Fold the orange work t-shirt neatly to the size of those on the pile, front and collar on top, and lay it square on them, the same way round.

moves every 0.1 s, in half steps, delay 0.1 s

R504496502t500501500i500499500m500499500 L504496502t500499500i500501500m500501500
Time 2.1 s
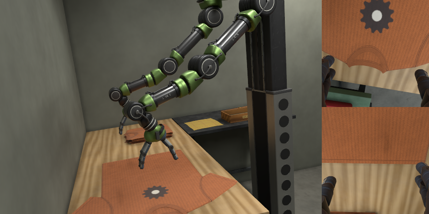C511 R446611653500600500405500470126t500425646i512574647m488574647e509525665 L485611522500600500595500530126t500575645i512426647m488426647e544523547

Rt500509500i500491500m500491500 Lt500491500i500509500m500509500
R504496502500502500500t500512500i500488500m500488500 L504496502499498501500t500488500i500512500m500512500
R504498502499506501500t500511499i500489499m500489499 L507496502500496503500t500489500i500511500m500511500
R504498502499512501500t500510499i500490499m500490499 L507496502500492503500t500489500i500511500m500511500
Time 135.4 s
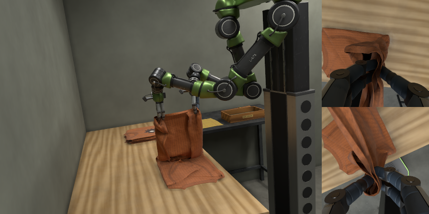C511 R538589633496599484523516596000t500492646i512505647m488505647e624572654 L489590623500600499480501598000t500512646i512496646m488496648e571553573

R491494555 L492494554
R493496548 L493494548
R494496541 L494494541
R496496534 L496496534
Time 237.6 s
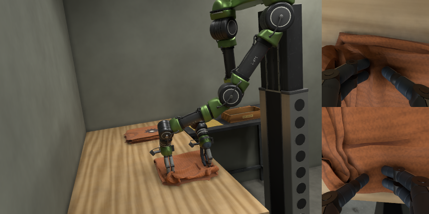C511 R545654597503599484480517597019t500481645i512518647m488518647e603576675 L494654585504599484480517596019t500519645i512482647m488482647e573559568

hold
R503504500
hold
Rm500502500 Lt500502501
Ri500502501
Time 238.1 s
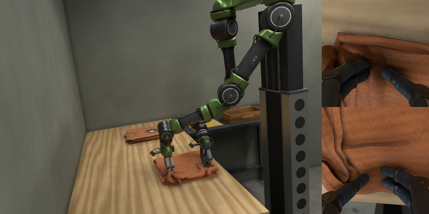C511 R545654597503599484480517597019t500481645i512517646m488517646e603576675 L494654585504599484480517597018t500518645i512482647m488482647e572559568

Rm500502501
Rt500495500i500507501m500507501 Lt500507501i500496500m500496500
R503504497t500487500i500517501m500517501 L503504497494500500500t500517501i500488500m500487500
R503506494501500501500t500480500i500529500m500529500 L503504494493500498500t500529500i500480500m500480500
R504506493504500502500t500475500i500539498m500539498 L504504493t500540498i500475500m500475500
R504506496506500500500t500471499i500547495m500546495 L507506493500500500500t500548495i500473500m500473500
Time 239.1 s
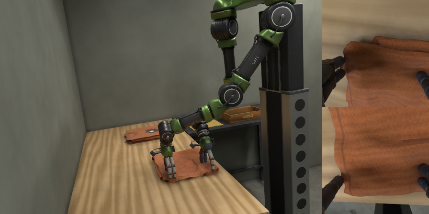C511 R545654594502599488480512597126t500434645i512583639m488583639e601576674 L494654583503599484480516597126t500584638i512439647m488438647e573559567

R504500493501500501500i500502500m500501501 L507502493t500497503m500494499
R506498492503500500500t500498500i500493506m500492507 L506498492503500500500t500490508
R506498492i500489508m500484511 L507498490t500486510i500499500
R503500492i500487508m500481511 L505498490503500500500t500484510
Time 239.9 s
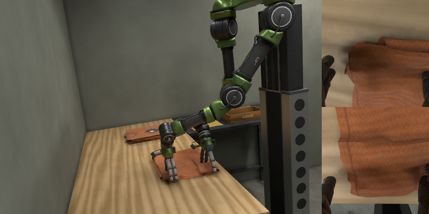C511 R546654592501600492480508598126t500425646i512583643m488581645e599576673 L494654581502599489480511597126t500583642i512426646m488426646e575561565

R505504490499500499500i500488505m500487501 L506506489t500487505
R505504490i500490504 L508506488499500499500t500489504
R505504490499500499500i500491504 L508506488t500490504
R505504490m500495502 L506506489499500499500
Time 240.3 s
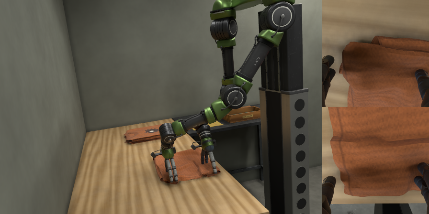C511 R546654591501600494480506598126t500425646i512575646m488571645e598576672 L495654579502600492480509598126t500575645i512426646m488426646e576561564

R503504492i500492503m500497502 L506506489
R503504492497500500500i500492503m500498503 L506506489
R505504490m500499503 L506506489
R505504490i500492503m500499502 L506506489497500500500t500494502
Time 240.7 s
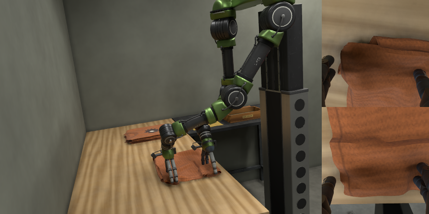C511 R546654589501600494480506598126t500425646i512574646m488570646e598576671 L495654578502600493480507598126t500573646i512426646m488426646e576562563

R506504492499498499500 L506506489
R504506493m500498501 L506506489t500495502
R505506490 L506504489
R505504490497500500500m500498501 L506504489499500499500t500495502
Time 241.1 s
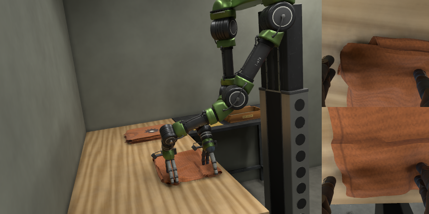C511 R547654588501600495479505598126t500425646i512574647m488573647e597576671 L495654576501600493480507598126t500573646i512426646m488426646e577562562

R505504490m500498501 L506504489t500495502
R503504492497500500500 L506504489
R503504492 L506504489
R503504492 L506504489
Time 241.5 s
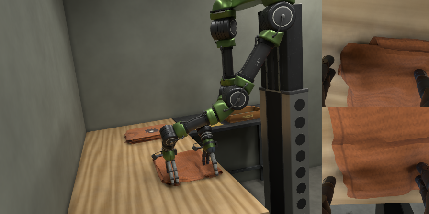C511 R547655587500600496479504598126t500425646i512574647m488574647e596576670 L496654575501600494480506598126t500574646i512426646m488426646e577562561

R505504490 Lt500496501
R505504490499500499500 L506504492
R505504490 L506504489499500499500
R504504493 L506504489t500496502
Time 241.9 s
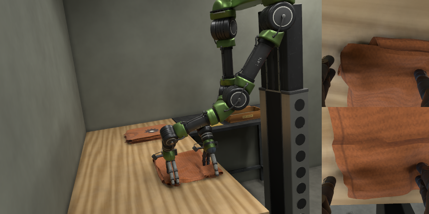C511 R547655585500600496480504598126t500425646i512574647m488574647e595576669 L496654574501600494480506598126t500574646i512426646m488426646e578563561

R504502493m500498501 L506504489t500497502
R506502492 L505504490
R506502492 L505502490
R504504493 L506502492499500501500
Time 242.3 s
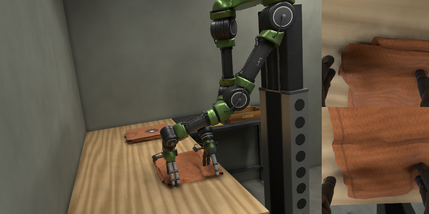C511 R547655584500600496480504598126t500425646i512574647m488574647e595576668 L496654572502600495480505598126t500576645i512426646m488426646e578563560

R503504494i500493502 L504502493
Lt500495502
hold
hold
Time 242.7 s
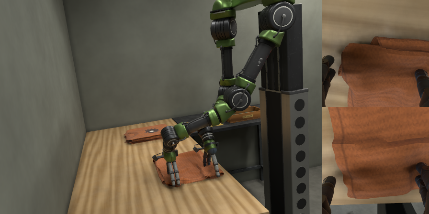C511 R548655583500600496480504598126t500425646i512573647m488574647e594576668 L497654571501600495480505598126t500575646i512426646m488426646e579563560

hold
Lt500496501
Ri500494502
R501500499 L503500497t500496501
R503496500 L503496497
R503488500i500495502m500498500 L503488500499500499500
R501480501 L503480500
R500474503500502500500 L501474504500502500500t500498501
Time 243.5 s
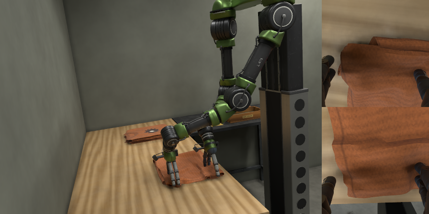C511 R548654583501600496479504598126t500425646i512571647m488573647e595576668 L497654571501600495480505598126t500573646i512426646m488426646e579564560

R498470507501504501500i500501500m500501500 L501470507503502500500t500501500
R498472515501506501500i500504499m500502500 L500470514504504502500t500503499
R496474525503506500500i500505499 L496474523504506502500t500503499
R490478542503510500500i500503499 L494478538504510502500
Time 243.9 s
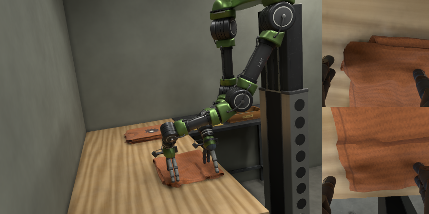C511 R547649584500600496481504598126t500425646i512571648m488573647e596576670 L496649572501600496481504598126t500573646i512426646m488426646e581565560

R482480557506512500500 L492480554506514500500
R481486567506514500500 L491484563504516499500
R479490569504514502500 L491490566503516500500
R481500570501514501500 L489498565501514501500
